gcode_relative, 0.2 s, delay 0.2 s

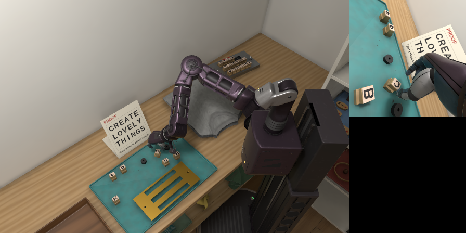R 482 -116 68, -3 -16 -99, 99 -16 0, 22, tips 13 16 105, 13 63 105, 5 37 62, -8 34 55, -18 33 49. Base. Camera 384 696 1246, 1 -65 -76, -100 -3 1

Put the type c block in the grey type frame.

G91 G1 X0.0 Y-0.3 Z-0.7 A-0.7 B0.1 C0.1 S21.6
